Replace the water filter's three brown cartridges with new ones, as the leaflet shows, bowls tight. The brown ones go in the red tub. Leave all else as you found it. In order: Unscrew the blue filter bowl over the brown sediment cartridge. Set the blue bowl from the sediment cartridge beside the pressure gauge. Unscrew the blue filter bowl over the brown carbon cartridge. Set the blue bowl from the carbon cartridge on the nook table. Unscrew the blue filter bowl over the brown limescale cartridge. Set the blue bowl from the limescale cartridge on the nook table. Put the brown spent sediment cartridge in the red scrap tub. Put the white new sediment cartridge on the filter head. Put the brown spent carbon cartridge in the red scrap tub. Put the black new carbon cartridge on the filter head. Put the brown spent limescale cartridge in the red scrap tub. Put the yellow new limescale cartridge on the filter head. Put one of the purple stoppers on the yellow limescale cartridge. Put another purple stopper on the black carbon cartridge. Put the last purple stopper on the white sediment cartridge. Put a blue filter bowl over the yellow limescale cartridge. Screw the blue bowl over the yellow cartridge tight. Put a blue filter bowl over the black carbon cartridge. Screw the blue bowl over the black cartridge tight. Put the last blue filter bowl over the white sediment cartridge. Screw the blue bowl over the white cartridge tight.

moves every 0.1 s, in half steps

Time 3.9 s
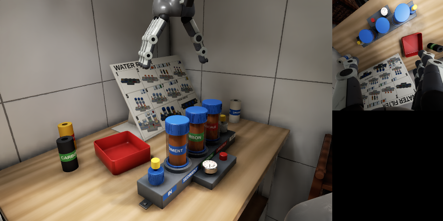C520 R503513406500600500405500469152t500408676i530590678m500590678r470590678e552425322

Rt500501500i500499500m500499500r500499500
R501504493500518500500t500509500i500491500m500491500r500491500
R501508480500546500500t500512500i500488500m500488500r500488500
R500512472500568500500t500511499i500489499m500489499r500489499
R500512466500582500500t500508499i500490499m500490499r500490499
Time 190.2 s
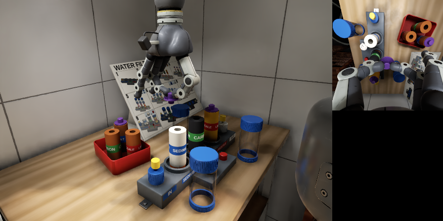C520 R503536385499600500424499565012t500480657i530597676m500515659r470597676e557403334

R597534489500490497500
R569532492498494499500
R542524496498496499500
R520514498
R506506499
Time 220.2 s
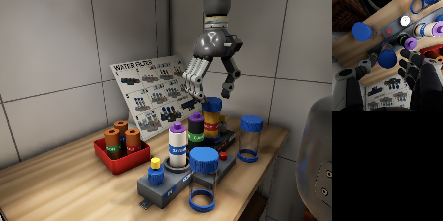C520 R530538400500600500408500460064t500455676i530542678m500542678r470542678e573405339

R500504500500394500500
R500506500500398500500
R500514500500420500500e529518519
R500522500500448500500t500504500i500496500m500496500r500496500e522518518
R500520500500472500500t500505500i500495500m500495500r500495500
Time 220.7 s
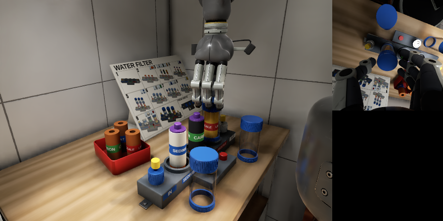C520 R531542400500600500460500408061t500456676i530541678m500541678r470541678e581409343

R500510500500488500500i500495500m500495500
R498504499t500505500i500495500m500495500r500495500
Rt500500501i500495500m500495500r500495500
Rt500499500i500495500m500499500r500495500
Ri500495500r500495500
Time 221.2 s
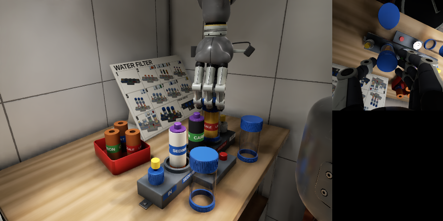C520 R530543400500600500463500407056t500458676i530533678m500537678r470533678e581410344

Ri500495500r500495500
Ri500495500r500495500
Ri500495500r500495500
Ri500495500r500495500
Ri500495500r500495500
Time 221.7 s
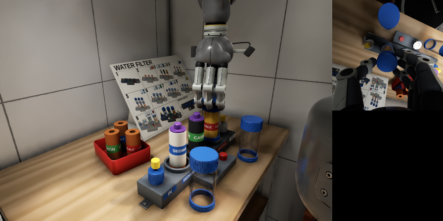C520 R530543400500600500462500407056t500458676i530526678m500537678r470526678e581410344

Ri500495500r500495500
R500500500500504500500i500495500r500495500
R500500500500526500500i500495500r500495500
R500500500500554500500i500495500r500495500
R500500500500582500500t500506499i500498499m500496499r500498499
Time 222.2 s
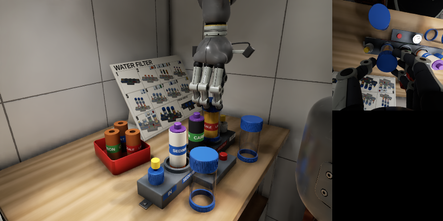C520 R530543400500600500437500422056t500457676i530520678m500537678r470521678e579410343

R502500501500600500500t500519496i500493497m500489498r500492497
R502500501500606500500t500531491i500488495m500484496r500486494
R500500500500608500500t500533489i500486494m500482495r500484493
R501500498500608500500t500532489i500484494m500480495r500483493
R500498500501606498500r500483494
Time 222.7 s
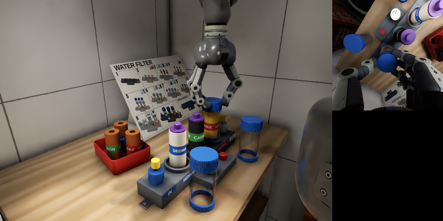C520 R530543400499600500401499514051t500461675i530519677m500536678r470520677e571406340

R501498498500606497500
R501498498500608500500i500485495
R501498498500608500500
R501498498498606499500
R501498498498606499500
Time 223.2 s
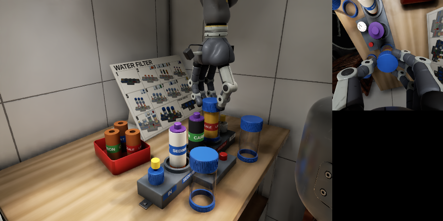C520 R530543401499600500461500592051t500461675i530519677m500536678r470520678e562405337

R500498497498608499500
R500498497498608499500
R500498497498606499500
R500498497498606499500
R500500497498608499500e475500492
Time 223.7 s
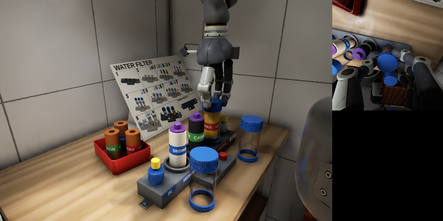C520 R530543401500600500560500580051t500461675i530519677m500536678r470520678e552404334

R500500497498606499500
R500498497499606502500
R500498497499608502500
R500500497498608499500
R500500497498606499500
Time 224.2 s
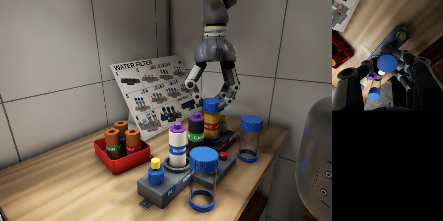C520 R531544401501600500599499489051t500461675i530519677m500536678r470520678e544405332

R500498497500606500500
R500498497499606502500
R498500499499600502500t500524493i500489496m500485496r500487495
R498498499500564500500t500508498i500496499m500495499r500496499
R498498499500524500500t500499500i500501500m500501500r500501500
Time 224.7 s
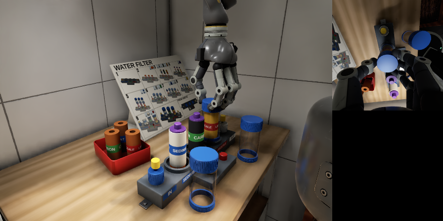C520 R531544400500600499561499420053t500460675i530519678m500537678r470521678e535406329

Rt500498500i500502500m500502500r500502500
R498496499t500497500i500503500m500503500r500503500
R498484499502488501500t500496500i500504500m500504500r500504500
R500472497502472501500t500491500i500518500m500508500r500518500
R501474498500440500500t500493501i500522500m500505500r500519500
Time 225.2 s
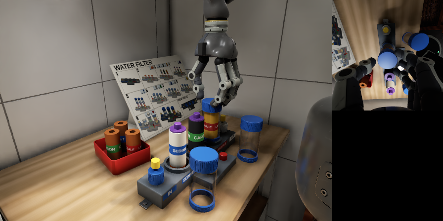C520 R530540400499600500572500431066t500454675i530531678m500543678r470532678e537404327

R500486500498410499500t500497501i500520500m500501500r500514500
R500494503500396500500t500502500i500508500m500498500
R502498501500394500500t500504500i500501500
R501498498500394500500i500498500
R500500500500394500500
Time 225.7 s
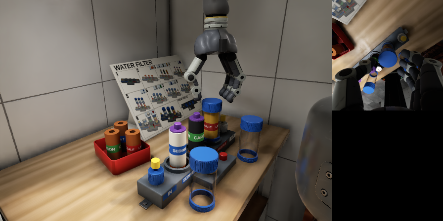C520 R530538400500600500597500524065t500455676i530543678m500543678r470542678e545402329

R500500500499394502500e538498513
R500500500499394502500
R502500501500394500500
R500500500500394500500
R498500499499394502500
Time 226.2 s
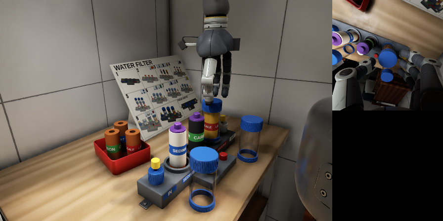C520 R530538400500600500529500596064t500455676i530543678m500543678r470542678e554402332

R501500498499394502500
R503500500500394500500
R500500500500394500500
R500500500500394500500
R500500500500394500500
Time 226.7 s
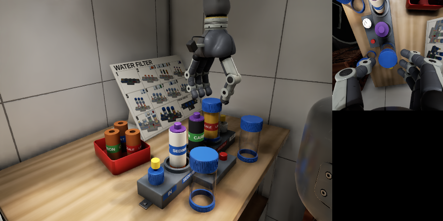C520 R530538400500600500432500574064t500455676i530543678m500543678r470542678e562403334

R500500500499394502500
R500500500499394502500
R500500500500394500500
R500500500500394500500
R500500500500394500500
